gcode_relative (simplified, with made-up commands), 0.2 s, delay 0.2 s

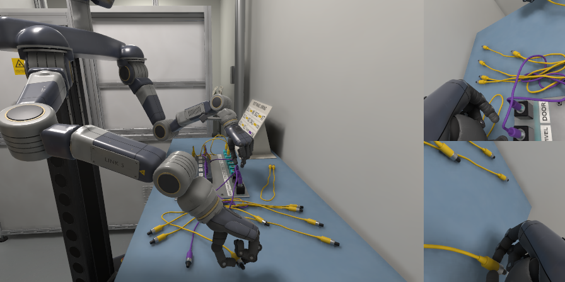R 664 -379 31, 12 -23 -97, 88 48 0, 3, tips 18 34 106, 19 59 108, 7 44 64, -10 42 58, -22 41 52. L 599 29 103, 4 3 -100, -75 66 -1, 10, tips 15 -29 124, 15 -65 125, 6 -43 74, -10 -40 66, -21 -39 59. Base. Camera 715 -768 405, -25 93 -26, 97 26 -1

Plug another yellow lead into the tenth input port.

T1 G91 G1 X-0.7 Y1.4 Z6.9 A0.0 B0.0 C0.0 S0.0
T2 G91 G1 X-1.6 Y-1.5 Z3.4 A0.0 B0.0 C0.0 S11.5
T2 M100 (thumb) 0.2 2.7 -0.2
T2 M100 (index) 0.3 -1.4 0.1
